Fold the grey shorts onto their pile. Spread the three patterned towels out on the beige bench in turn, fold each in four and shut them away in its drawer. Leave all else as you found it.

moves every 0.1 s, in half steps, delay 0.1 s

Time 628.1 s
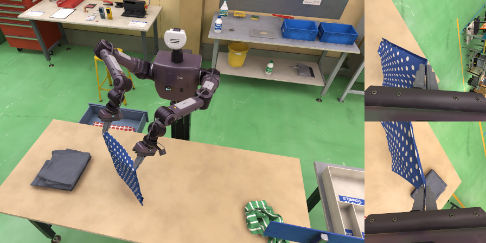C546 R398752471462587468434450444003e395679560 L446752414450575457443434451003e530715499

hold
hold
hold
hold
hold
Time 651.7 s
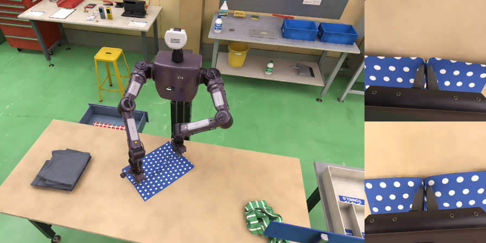C546 R433855452495600495436500577005e421748519 L498855507500600500564500423004e564753498

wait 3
R497488507 L502484502
R497472507 L502468502
R498460502500500500495 L498460502
R501458504 L501460504
R501458504 L501460504
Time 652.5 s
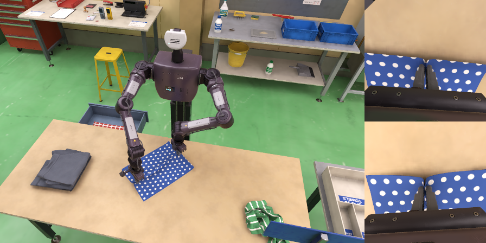C546 R433850452495600496436500577005e418745519 L498849507500600500564500423004e565750497

R501460504 L501462504e499474494
R499460504 L500462502e492462491
R498462502 L500464502e493464493
R501478504 L500478502e495478497
R501492504 Le496492499
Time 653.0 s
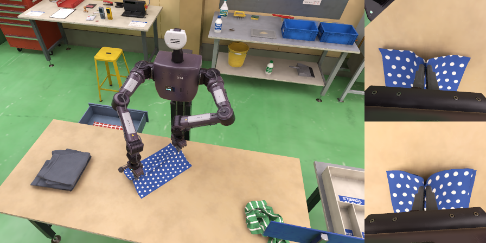C546 R433838452495600495436500577004e414738520 L498838507500600500564500423004e565741496

L500500502502500500500
hold
hold
hold
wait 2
R499498506
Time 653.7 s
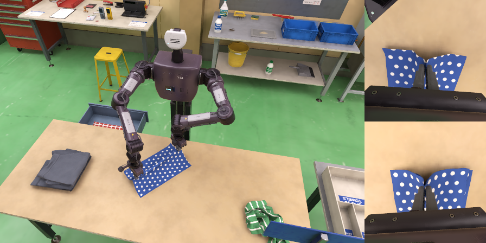C546 R433838452495600496436500577004e414738520 L498838507500600500564500423004e565741496

hold
hold
hold
hold
R499474506500504500500 L502474502498504500500e497472496
R498452509500508500500 L506450499498506500500e501446496
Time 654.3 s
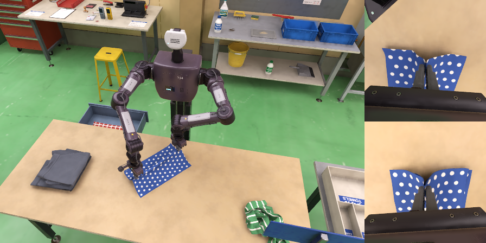C546 R433838453495600496437500577004e413738520 L499838507500600500564500423004e565741496

R496444509500508498500 L507444497500508500500
R494448513502508498500 L509448494502508500500
R495452515502508500500 L511454492502508500500
R497456515500508500500 L512458488500508500500e509448504
R494460520500514498500e485476507 L514462487498514500500e509444506
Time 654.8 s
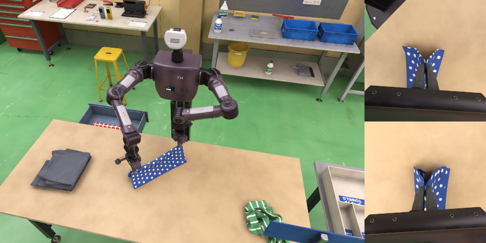C546 R431823456495600497443500582004e406729523 L501823504500600500557500418004e569726496

R492462524499520496500e482472512 L517462484496520499500e514462508
R492462532497524496500e475470517 L523464479496524499500e518462511
R493466536498524498500e473470521 L525466473498524500500e521454514
R495468540499524496500e473472521 L529468470498524500500e528462517
R498472541499524496500e472480524 L529472468496524501500
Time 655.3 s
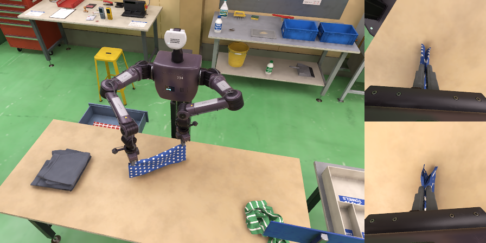C546 R429813464498600496462503593004e397720529 L507813497500600497538498407004e575714500

R500476543499524496500e472488524 L529476468496524499500
R504480542498524498500e477488521 L527480469496524499500
R506486542498526498500e481484520 L523486469494526499500
R508490543495526497500e480488522 L520490468494526499500
R512492544493528497500e478500523 L518492466494528499500
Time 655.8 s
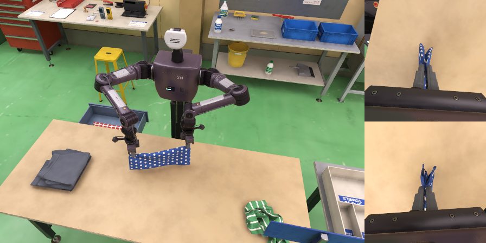C546 R430809475499600493486507599004e389716537 L514808488499600493515493401004e582711503

R512492544494528499500 L518492466493528497500
R513492548496528499500 L516492466493528497500
R516494550496528499500 L514492465494528499500
R518496552494528499500e485498517 L513494463494528499500
R518496550494526499500e492484514 L514496465494526499500e508508500
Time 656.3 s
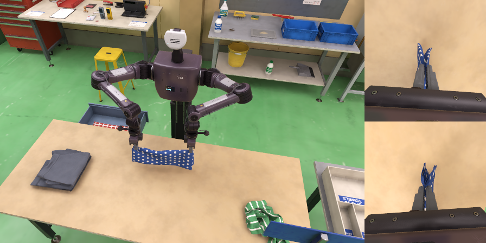C546 R434807486498599488510512599004e384717542 L518807479498599489490488401004e585710505

R510496531498516498500e499484506 L508498480494516499500
R504498511e502494500 L503500495
hold
hold
hold
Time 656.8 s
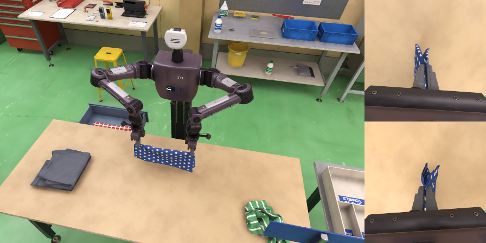C546 R435807492497599487519513597004e383714544 L519807474497599486481485403004e586711506

L500498502
hold
hold
hold
hold
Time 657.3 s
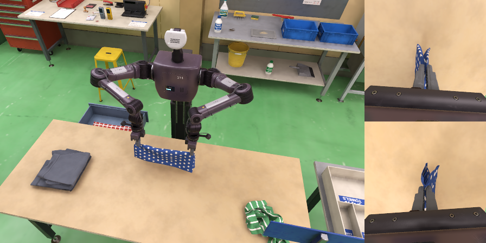C546 R435807492497599487519514597004e383714544 L519807474497599486481485403004e586711506

hold
hold
hold
hold
hold
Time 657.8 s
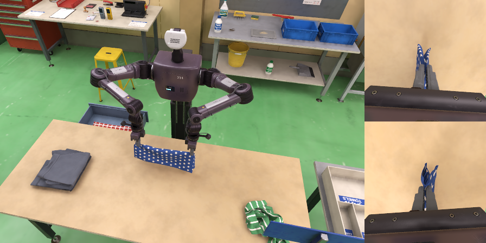C546 R435807492497599487519514597004e383714544 L519807474497599486481485403004e586711506

hold
hold
hold
hold
hold
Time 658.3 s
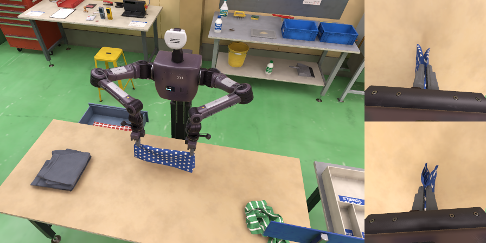C546 R435807492497599487519514597004e383714544 L519807474497599486481486403004e586711506

hold
hold
hold
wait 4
B499499500
B497495500
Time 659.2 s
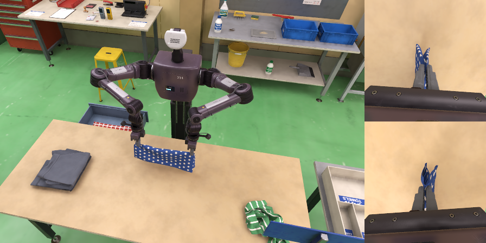C546 R435807492497599487519513597004e383714545 L519807474497599486481486403004e586711506

B494490500
B491483500
B487477499
B484472499
B481468499
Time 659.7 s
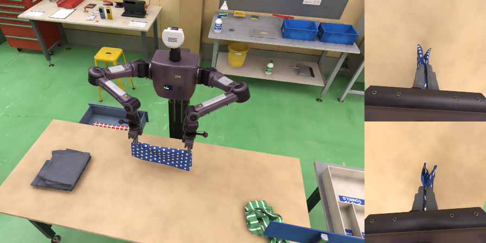C546 R428807498497599487519513597004e374714553 L512807480497599486481486403004e577711513

B479463500
B476459500
B474455500
B472451499
B470448499
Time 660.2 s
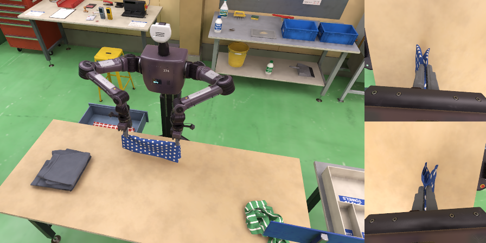C546 R408807515497599487520513597004e353714570 L492807497497599486480486403004e556711531

B469445499
B467443499
B466441499
B465440499
B465438499
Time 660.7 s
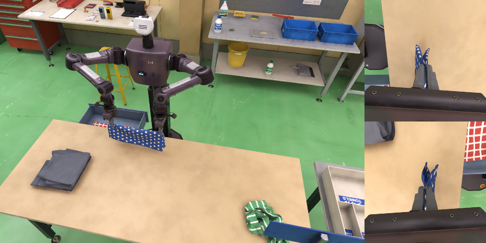C546 R383807537497599487520513597004e331714590 L466807519497599486480486403004e534711550

B465438499
B465438499
R500500502500502500500 B465439499
B465441499
R502498502 B466443499
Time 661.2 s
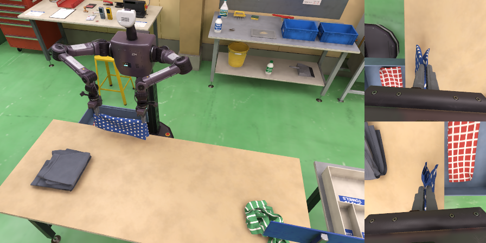C546 R352807563497599487521513597004e300714616 L436807545497599486480486403004e503711575

B468444499
B470447499
B472450499
B474454500
B476458500
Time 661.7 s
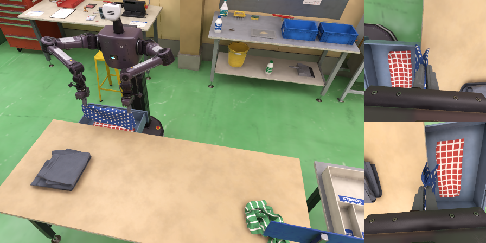C546 R323807588497599487521513597004e270714643 L406807570497599486479485403004e472711602

B478462499
B481467499
B484472500
B487477500
B490482500
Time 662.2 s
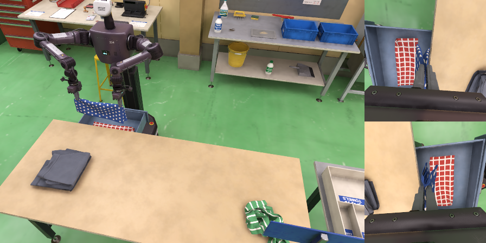C546 R308807602497599487521514597004e257714655 L391807583497599486479485403004e459711613

B493488500
B496494500
hold
hold
hold
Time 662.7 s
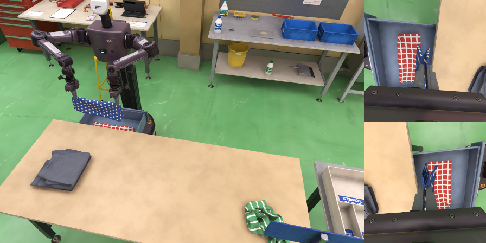C546 R303807606497599487522513597004e252714659 L386807588497599486479485403004e454711618

hold
hold
hold
hold
hold
